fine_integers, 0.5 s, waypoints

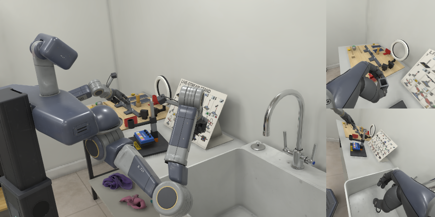R 346 -330 292, -8 16 -98, 91 42 0, 35, tips 15 22 125, 23 71 125, 7 72 125, -10 41 66, -22 39 59. L 632 356 213, 60 -38 -71, -52 -85 1, 21, tips 15 -28 124, 24 -64 125, 7 -64 125, -10 -43 56, -22 -42 51. Base. Camera -461 -1040 828, 65 67 -36, 69 -72 -8
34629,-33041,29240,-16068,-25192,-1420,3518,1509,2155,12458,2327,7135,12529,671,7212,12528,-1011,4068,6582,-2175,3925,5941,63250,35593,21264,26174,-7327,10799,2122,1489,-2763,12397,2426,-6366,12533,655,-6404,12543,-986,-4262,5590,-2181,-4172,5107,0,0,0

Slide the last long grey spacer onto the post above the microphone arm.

34637,-33096,29245,-16068,-25190,-1423,3561,1529,2178,12460,2325,7139,12527,668,7216,12524,-1013,4070,6598,-2141,3926,5871,63496,20890,31558,26892,-5983,11102,679,1680,-4191,12052,2299,-5686,12323,617,-5718,12304,-996,-4286,5568,-2145,-4176,5119,3,11,1
